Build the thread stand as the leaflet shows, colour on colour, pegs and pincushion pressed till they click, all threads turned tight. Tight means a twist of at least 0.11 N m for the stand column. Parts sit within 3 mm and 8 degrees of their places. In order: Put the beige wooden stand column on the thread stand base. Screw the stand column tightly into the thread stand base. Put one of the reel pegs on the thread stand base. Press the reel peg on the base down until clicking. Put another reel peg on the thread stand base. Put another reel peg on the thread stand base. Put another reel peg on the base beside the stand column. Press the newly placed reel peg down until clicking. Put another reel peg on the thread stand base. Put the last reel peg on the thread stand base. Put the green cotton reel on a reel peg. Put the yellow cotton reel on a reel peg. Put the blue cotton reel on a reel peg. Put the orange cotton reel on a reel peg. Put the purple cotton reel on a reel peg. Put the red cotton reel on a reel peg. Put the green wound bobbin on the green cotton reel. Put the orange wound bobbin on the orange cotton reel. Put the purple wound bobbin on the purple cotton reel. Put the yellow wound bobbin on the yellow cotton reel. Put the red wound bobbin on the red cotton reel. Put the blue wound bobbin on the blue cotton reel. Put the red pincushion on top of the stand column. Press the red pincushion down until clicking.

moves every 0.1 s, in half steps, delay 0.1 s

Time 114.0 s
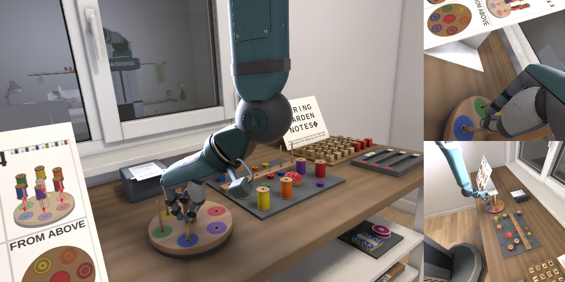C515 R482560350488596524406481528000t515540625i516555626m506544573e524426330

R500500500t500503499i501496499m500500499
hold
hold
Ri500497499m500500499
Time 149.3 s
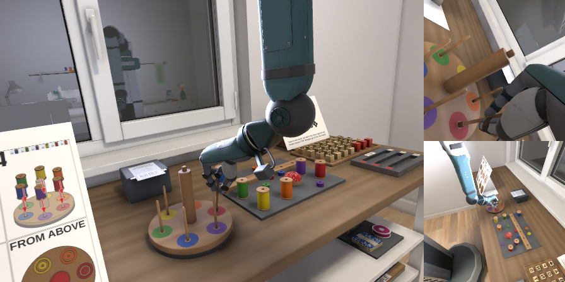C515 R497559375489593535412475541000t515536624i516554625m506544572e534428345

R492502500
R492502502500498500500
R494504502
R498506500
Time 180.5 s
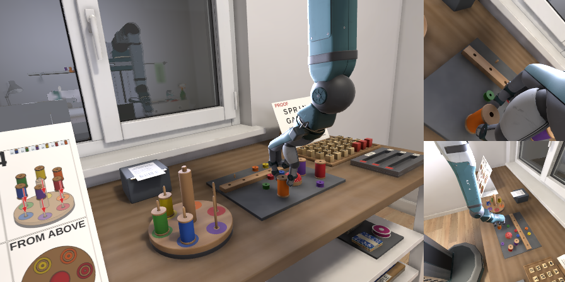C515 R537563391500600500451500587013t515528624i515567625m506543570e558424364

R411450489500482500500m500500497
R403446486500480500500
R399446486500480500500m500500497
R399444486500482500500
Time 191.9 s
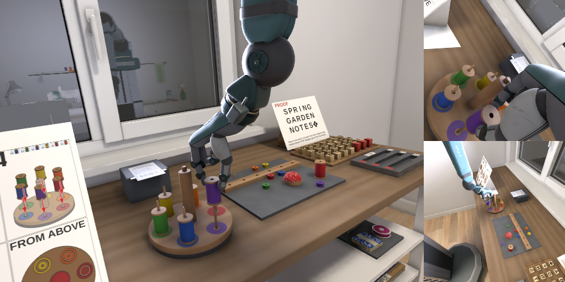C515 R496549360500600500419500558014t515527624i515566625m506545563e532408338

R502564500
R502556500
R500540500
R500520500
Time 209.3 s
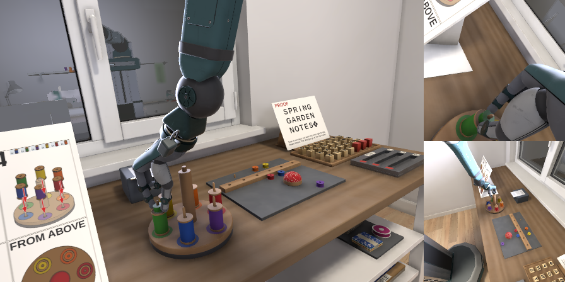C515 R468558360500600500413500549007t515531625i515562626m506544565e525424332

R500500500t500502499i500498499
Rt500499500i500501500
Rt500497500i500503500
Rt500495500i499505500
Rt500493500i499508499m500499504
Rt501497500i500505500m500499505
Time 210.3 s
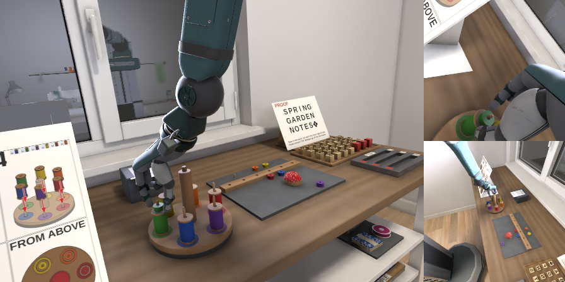C515 R468557360500600500413500549016t515525625i515569626m506543569e525424332

R500430500m500500502
R502408502m500500502
R509400513500502500500m500500502
R520406525500506500500m500500502
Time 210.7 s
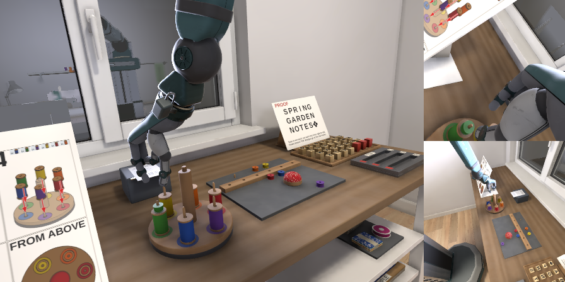C515 R468541360500600500413499549016t515525625i515569626m506543572e527411331

R539434550498512500500m500500502
R556466574498518498500m500501502
R565490586500520498500
R569498590500522500500
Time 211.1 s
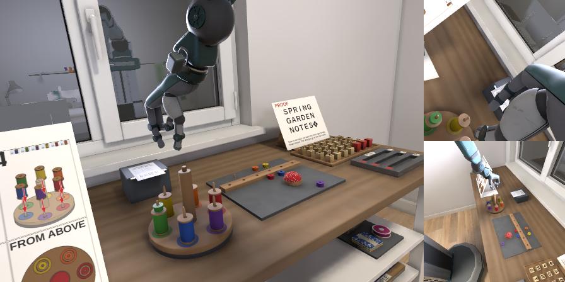C515 R477530372500600500419500558016t515525625i515569626m507543574e534398334

R569500590500522500500
R571500590500522500500
R571500590500520500500
R572500593500520500500
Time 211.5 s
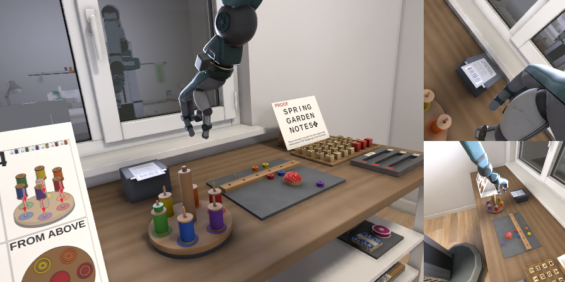C515 R491530390500600500429500570016t515525625i515569626m507543574e541398344

R571500590500520500500
R571500590500520500500
R573500591500520500500
R573498591500520500500
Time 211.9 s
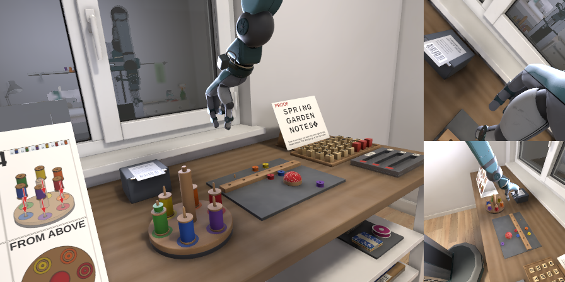C515 R505530408500600500440500580016t515525625i515569626m507543574e550400352

R573498591502520500500
R571500590502518500500
R571506588500518500500
R567516584500516500500
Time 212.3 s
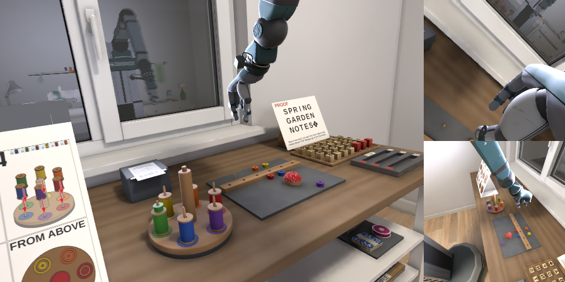C515 R519530427500600500452500588016t515525625i515569626m507543574e559403360

R552548565500512500500
R533580542502508500500
R519602521
R508608506
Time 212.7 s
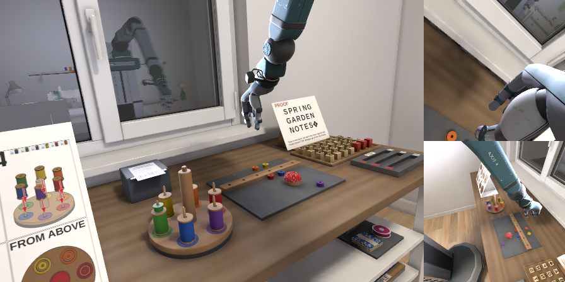C515 R528542439500600500460500591016t515525625i515569626m507543574e565415366

R502606500
R500600498
R500576498
R500552498
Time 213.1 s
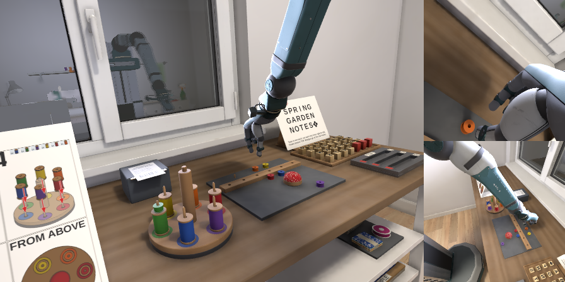C515 R529563440500600500460500591016t515525625i515569626m507543574e565437368

R498526498
hold
hold
R500500500
R500502500
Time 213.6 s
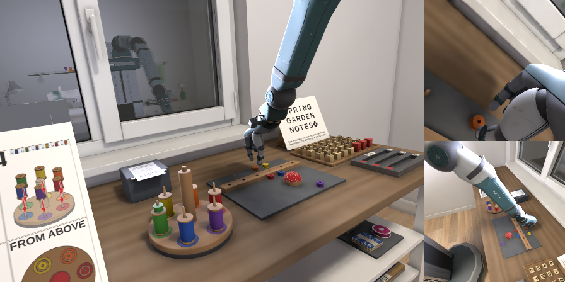C515 R529568439500600500459500591016t515525625i515569626m507543574e565444367

R500514500
R500524500
R500528500
R500524500
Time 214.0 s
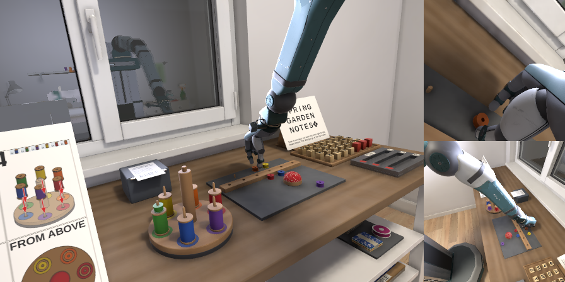C515 R529571439500600500459500591016t515525625i515569626m507543574e565447366

R500514500
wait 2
R500500500
Rt500506500i500494500
hold
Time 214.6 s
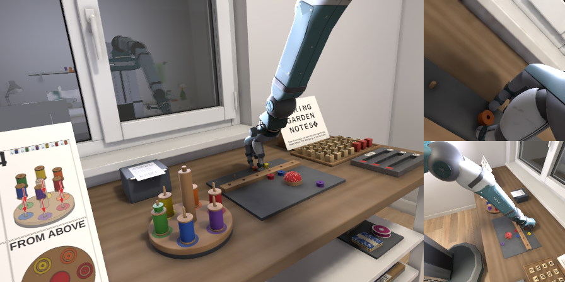C515 R529574439500600500459500591016t515525625i515569626m507543574e566451365

Rt500506500i501493500
Rt500505500i501493500
Rt500502499i500497499
Rt501506498i501494498m500500499
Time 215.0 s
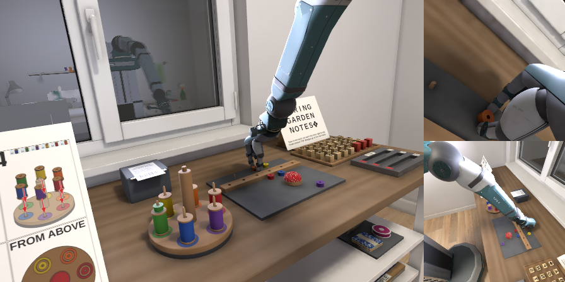C515 R529574439500600500459499591008t515530625i515563626m507544574e566451365

R498498498t501508497i501493497m500500497
R490484493500498500500i501493498
R479468487500496500500m500500497
R458456467500490500500m500500497
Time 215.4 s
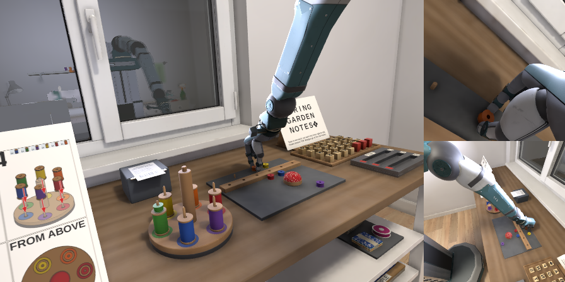C515 R528572439500600500459500591007t515531624i515562625m507544572e565449366

R439454446498486500500t500507499i501492498m500500497
R428456429498484500500
R427458421498482500500m500500497
R427460417500482500500
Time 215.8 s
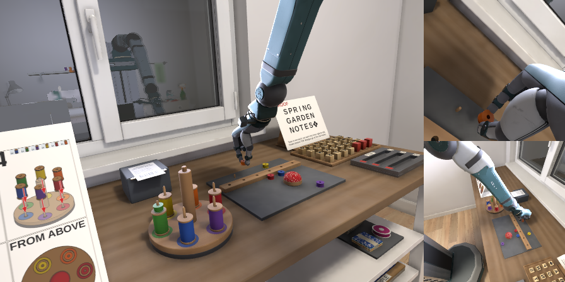C515 R517563429500600500451500587007t515531625i515562626m507544569e558437364

R429460415500480500500
R431462414498480500500i501493498m500500497
R431462414498482500500
R431464412498480500500
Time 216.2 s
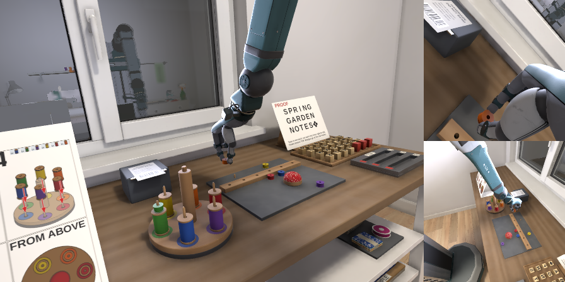C515 R503555412500600501439499580007t515531625i515562626m507544566e548424358

R431466410500480500500
R435470412500480500500
R441476418498482500500
R452484435498486500500
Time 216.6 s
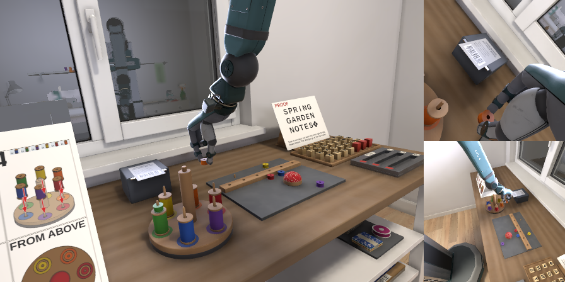C515 R489548394500600501429499570007t515531625i515562626m507544564e540416349

R467494456498490500500
R481498477
hold
hold
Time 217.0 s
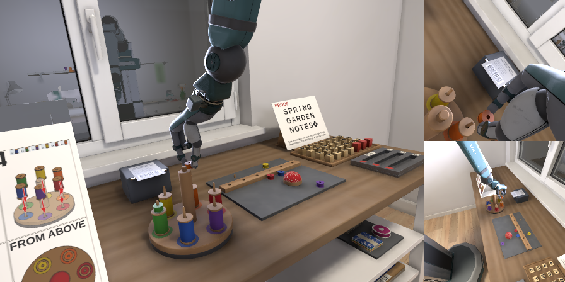C515 R482546384500600500424500565007t515531625i515562626m507544564e535413344

hold
R500516500
R500530500
R500534500
